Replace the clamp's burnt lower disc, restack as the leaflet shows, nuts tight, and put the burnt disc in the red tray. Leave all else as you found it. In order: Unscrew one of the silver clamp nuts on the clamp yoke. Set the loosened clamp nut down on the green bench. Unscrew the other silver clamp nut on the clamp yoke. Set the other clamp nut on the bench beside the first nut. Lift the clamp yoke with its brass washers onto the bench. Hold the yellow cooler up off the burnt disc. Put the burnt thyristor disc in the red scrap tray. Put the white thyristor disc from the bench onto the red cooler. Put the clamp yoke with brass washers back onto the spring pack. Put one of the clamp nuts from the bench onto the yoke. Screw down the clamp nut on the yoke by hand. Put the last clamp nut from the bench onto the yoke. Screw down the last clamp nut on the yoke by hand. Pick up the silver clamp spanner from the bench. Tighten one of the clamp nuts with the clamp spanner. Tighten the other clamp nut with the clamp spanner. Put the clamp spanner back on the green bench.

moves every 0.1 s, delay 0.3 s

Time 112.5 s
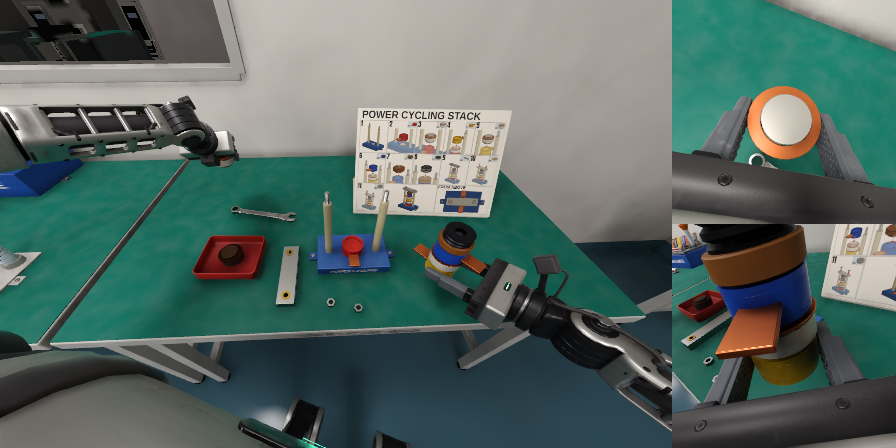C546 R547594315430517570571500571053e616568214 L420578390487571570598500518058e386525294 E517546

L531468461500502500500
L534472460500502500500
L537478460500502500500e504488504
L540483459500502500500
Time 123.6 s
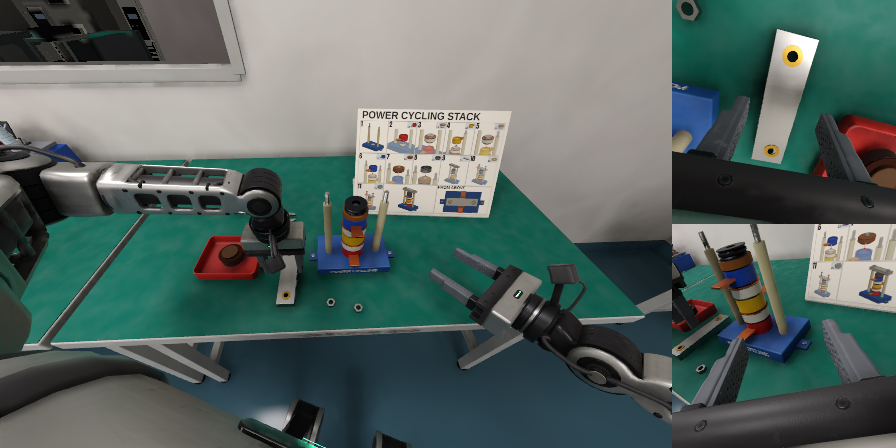C546 R549591313440517578579500561068e623553218 L468610320500600500400500495062e399543306 E517546

hold
L500499504500510500496
L499499508500521500492
L499499513499531500500
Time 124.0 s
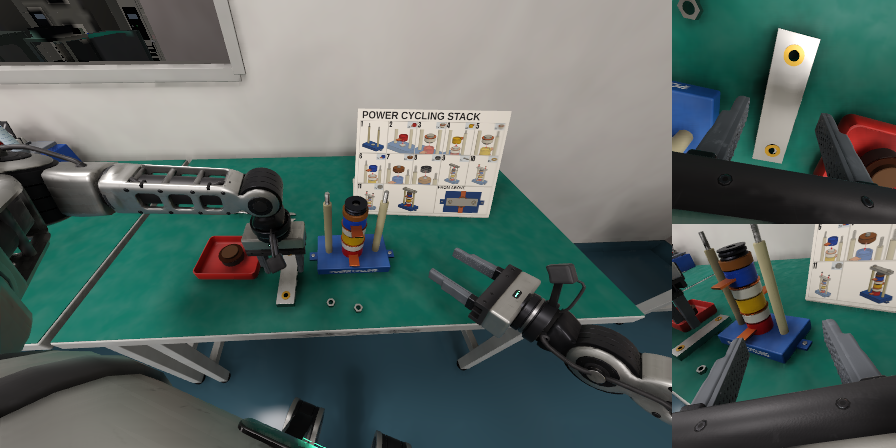C546 R549591313440517578579500561068e623553218 L469610320500600500400500495062e399543306 E517546

L499498516499537500496
L499497517500540500500
L499498517500541500496e503493504
L499498517500542500500
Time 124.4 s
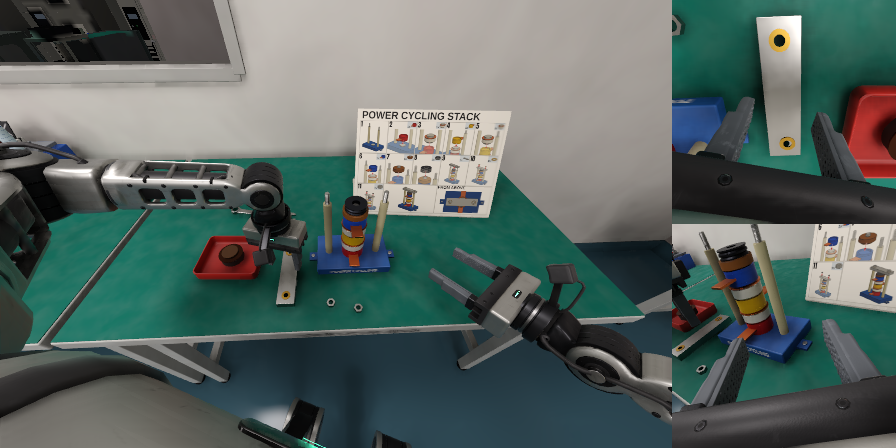C546 R549591313440517578579500561068e623553218 L468609325500600500407500536050e400542307 E517546

L499498517500542500497
L499498517501542500500
L499498516501540500497
L499498514500534500500
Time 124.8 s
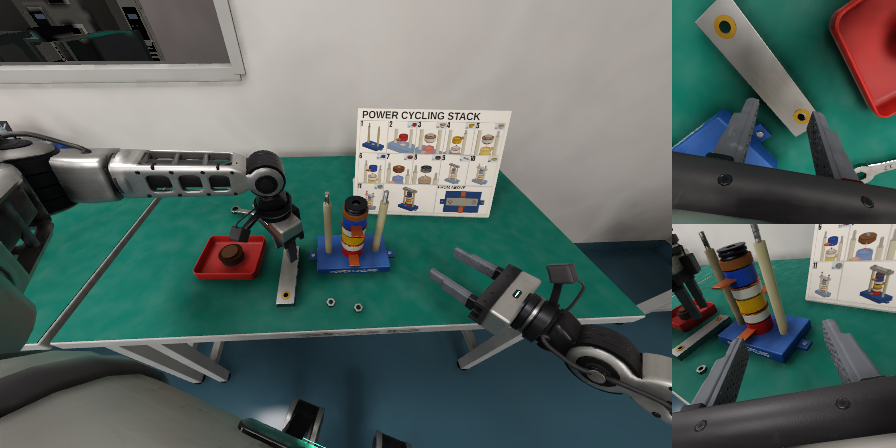C546 R549591313440517578579500561068e623553218 L468608333500600499444501583043e401540308 E517546

L499499510500526500500
L499499506500515500500
hold
hold
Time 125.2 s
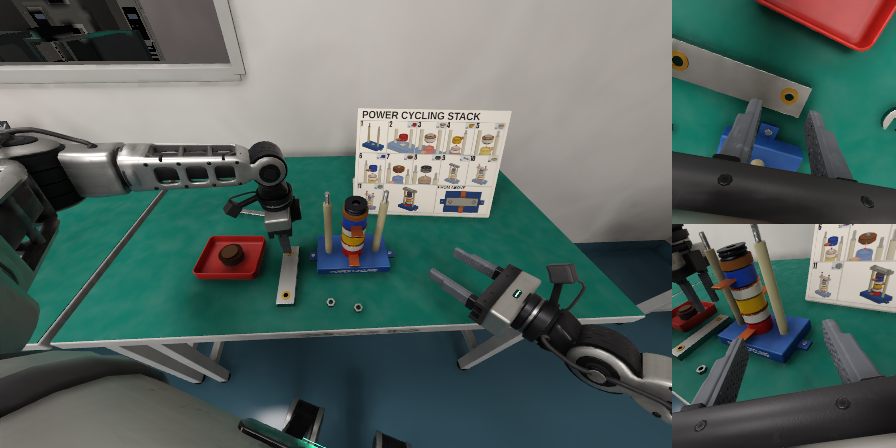C546 R549591313440517578579500561068e623553218 L467608338500600500491500600040e402540309 E517546

hold
hold
L500508500
L500516500500500500493
L500523499
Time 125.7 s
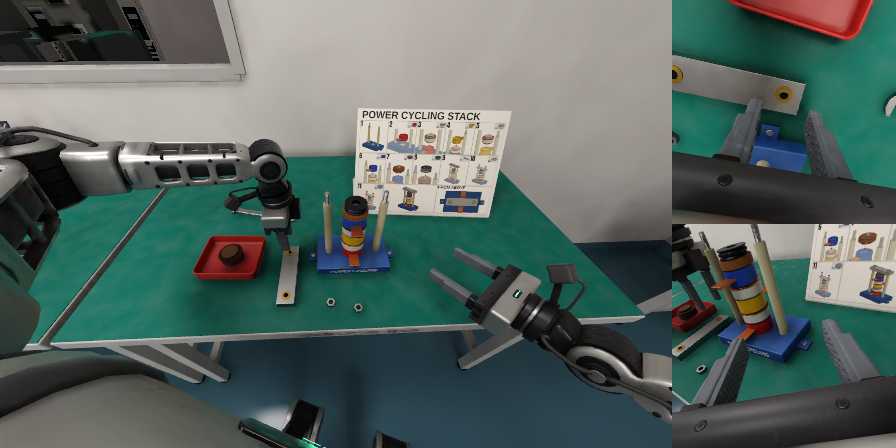C546 R549591313440517578579500561068e623553218 L467607339500600500496500600040e403540309 E517546

L500523499
L499518500e504503502
L500511500e501499501
L500506500e502501501
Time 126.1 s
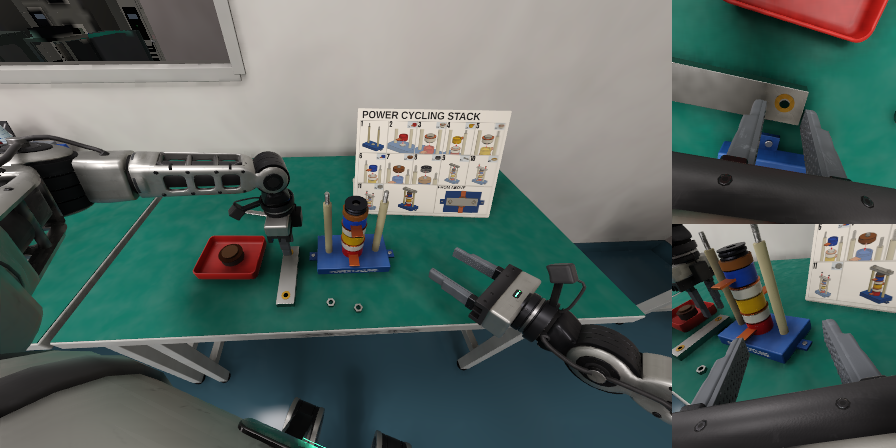C546 R549591313440517578579500561068e623553218 L467616339500600500496500600033e404543309 E517546

L500505500
hold
hold
L500503500500500500467
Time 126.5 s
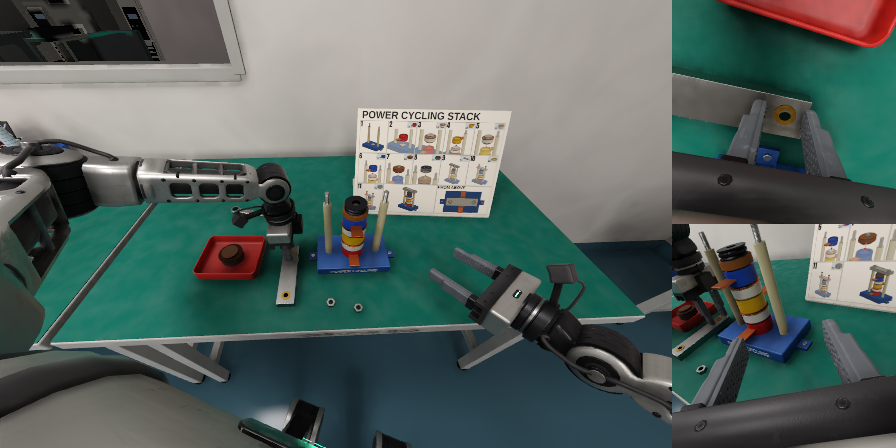C546 R549591313440517578579500561068e623553218 L467619339500600500496500600033e404543310 E517546

hold
hold
hold
hold
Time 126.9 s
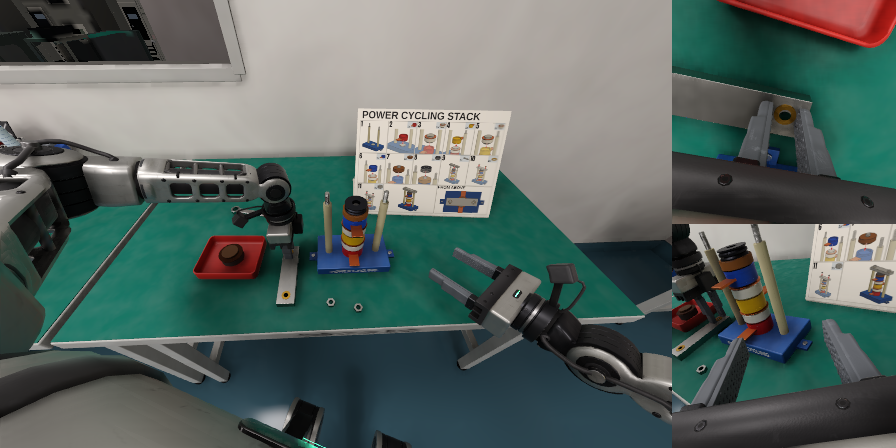C546 R549591313440517578579500561068e623553218 L467619339500600500496500600019e404543310 E517546

hold
L500498500
L499494500
L500489501
L500488500
L500488500
L500490500
